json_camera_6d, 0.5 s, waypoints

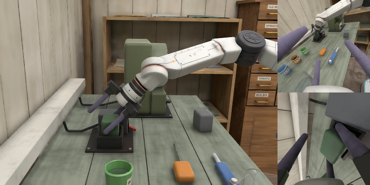R -126 96 907, -73 67 17, 32 11 94, 89. L 320 29 553, -59 -12 80, 81 -11 58, 116. Camera 428, 2 -96 -27
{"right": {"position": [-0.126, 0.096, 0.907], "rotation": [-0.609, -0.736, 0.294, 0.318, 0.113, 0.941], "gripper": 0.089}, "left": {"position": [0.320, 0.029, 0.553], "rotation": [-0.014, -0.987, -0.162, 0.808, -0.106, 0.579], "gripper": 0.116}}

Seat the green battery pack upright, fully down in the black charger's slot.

{"right": {"position": [-0.119, 0.091, 0.905], "rotation": [-0.608, -0.738, 0.293, 0.318, 0.112, 0.941], "gripper": 0.104}, "left": {"position": [0.319, 0.029, 0.553], "rotation": [-0.014, -0.987, -0.160, 0.808, -0.105, 0.580], "gripper": 0.116}}
